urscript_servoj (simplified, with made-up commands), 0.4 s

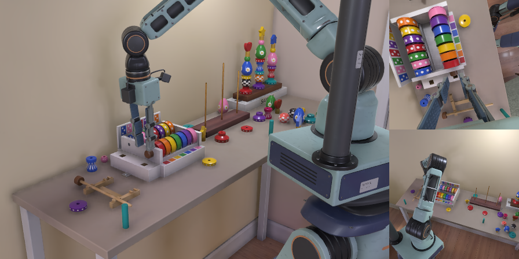R joints -17 46 40 96 -40 55 -39, 412 347 109, 3 -7 -100, -93 -37 0, 31. Torso joints 379. Base. Camera -671 772 591, 82 -44 -36, -47 -88 1
servoj([-0.2896, 0.8004, 0.6913, 1.6790, -0.6924, 0.9552, -0.6753])
rq_move(198)
set_torso([0.379])
set_base([0.000, 0.000, 0.0000])

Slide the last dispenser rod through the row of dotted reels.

servoj([-0.3685, 0.8139, 0.6498, 1.5756, -0.6258, 0.9966, -0.4744])
set_base([0.000, 0.000, 0.0001])
